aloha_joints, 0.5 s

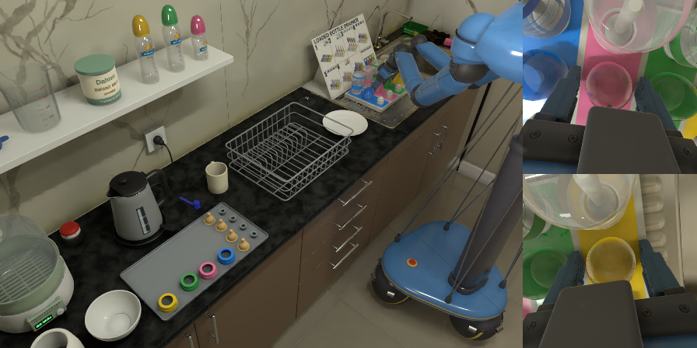R joints -1 34 69 6 -81 -14, 713 -178 33, 37 11 -92, 28 -96 0, 67. L joints -28 38 64 -16 -85 43, 669 -24 44, 37 11 -92, 28 -96 0, 67. Torso joints 670. Base. Camera -680 1417 1152, 65 -38 -66, -51 -86 -1
[-0.481, 0.663, 1.115, -0.271, -1.488, 0.745, 0.71, -0.024, 0.591, 1.208, 0.101, -1.416, -0.253, 0.71, 0.670, 0.000, 0.000, 0.000]

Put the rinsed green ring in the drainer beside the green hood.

[-0.455, 0.556, 1.453, -0.246, -1.651, 0.592, 0.71, -0.073, 0.565, 1.460, 0.078, -1.648, -0.186, 0.77, 0.670, 0.000, 0.000, 0.000]
